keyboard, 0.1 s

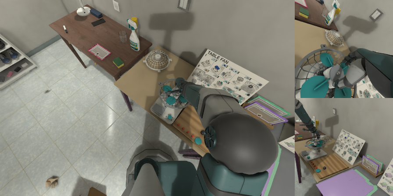R 194 685 381, 2 100 1, 12 -2 99, 64, tips 15 7 125, 21 87 126, 4 86 125. Base. Head 90 65. Camera 884, 0 91 42, 100 0 0

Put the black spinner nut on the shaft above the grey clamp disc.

> r1 x1
